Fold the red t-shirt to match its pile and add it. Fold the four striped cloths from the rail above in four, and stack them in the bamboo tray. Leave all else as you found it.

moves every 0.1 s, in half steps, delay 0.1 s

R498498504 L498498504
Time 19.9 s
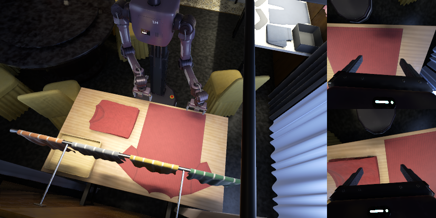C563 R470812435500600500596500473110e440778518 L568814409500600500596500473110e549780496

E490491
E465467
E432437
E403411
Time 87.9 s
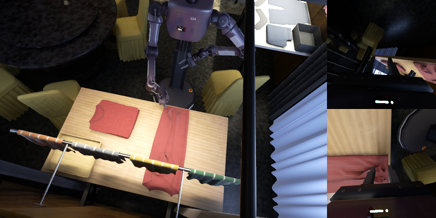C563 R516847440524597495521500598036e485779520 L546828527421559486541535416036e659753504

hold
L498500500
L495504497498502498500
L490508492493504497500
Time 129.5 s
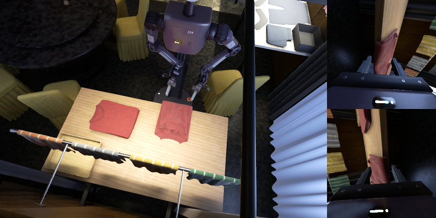C563 R517856468468536413507593536060e486786549 L571856457456536418493407464059e643769528

R497516486485488499500e512500500 L495516485484500503500
R497516486485488499504e516500497 L495516487486500503504
R495518487485488499500e519500494 L495516487486500503500
R495516487485490499500e523502491 L495516485486500503500
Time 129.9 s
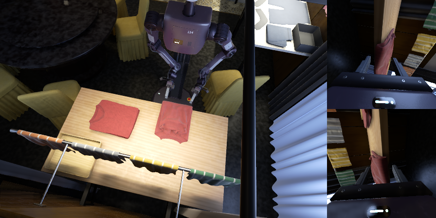C563 R516859464476526406505597525064e489786549 L570860453455525414494403475064e636774528

R494512481490494500500 L494512479490500502500
R494508473 L492508473
R492506469498500500500 L492506471498500500500
R492506469496500501500 L494504469496500501500
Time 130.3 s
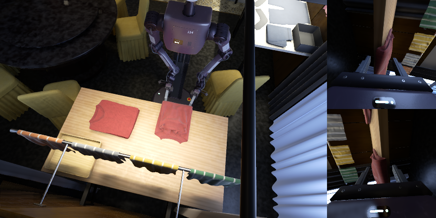C563 R515862459480520404504598519064e493787546 L569862448455519413496402481064e629778526

R494504469 L494504469
R494504473498500500500 L492504473498500500500
R495502485 L495504485
R497502496 L497500496
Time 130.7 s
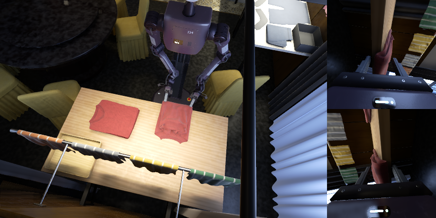C563 R514863453479517404504599517064e495788540 L568863441455517412497402483064e626781522

R498500502
hold
hold
hold
